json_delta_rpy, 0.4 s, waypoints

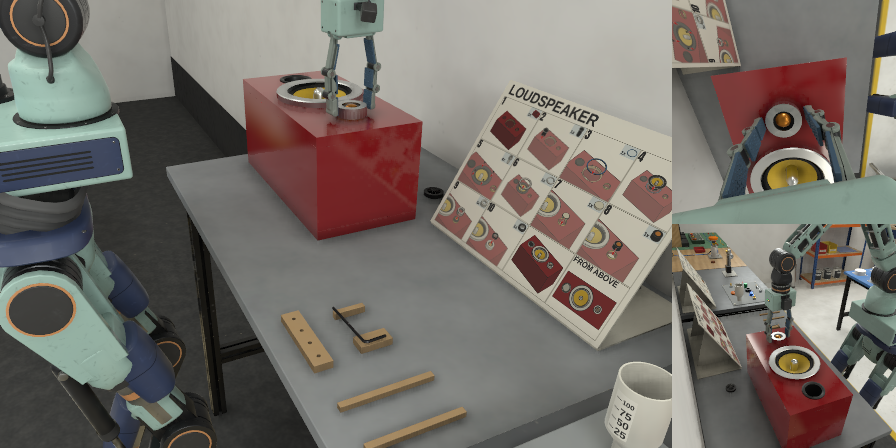R 508 -10 229, 0 -1 -100, -99 -13 0, 69. Base. Camera 16 -979 549, 38 80 -47, 90 -43 0

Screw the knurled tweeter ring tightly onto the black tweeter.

{"arm": {"position": {"x": -0.1, "y": 0.2, "z": 0.0}, "rotation": {"roll": 0.3, "pitch": 0.1, "yaw": 46.9}, "grip": 0.21}, "base": {"forward": -0.1, "left": -0.1, "turn_left": 0.0}}
